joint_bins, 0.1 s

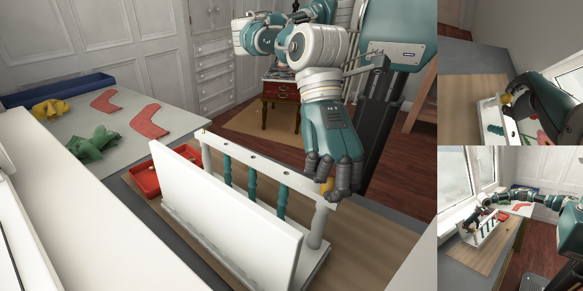R joints 85 24 -83 83 75 -59 15, 623 60 206, -1 -2 -100, 69 72 -2, 28, tips 15 25 124, 24 68 125, 6 68 124, -10 41 60, -22 40 55. Torso joints 712. Base. Camera 952 134 484, -59 -59 -55, -68 73 -5

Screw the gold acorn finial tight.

124 123 136 111 152 118 76 77 128 128 128 128 128 128 128 128 128 128 128 129 128 128 128 128 128 128 128
